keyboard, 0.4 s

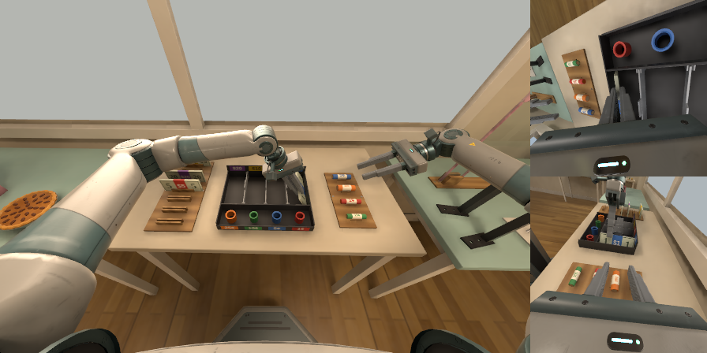R 364 465 464, -87 50 1, 1 0 100, 44. L 126 523 417, 50 87 -1, -87 50 2, 7. Base. Head 0 47. Camera 586, 0 73 68, 100 0 0

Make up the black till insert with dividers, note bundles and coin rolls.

L> z38
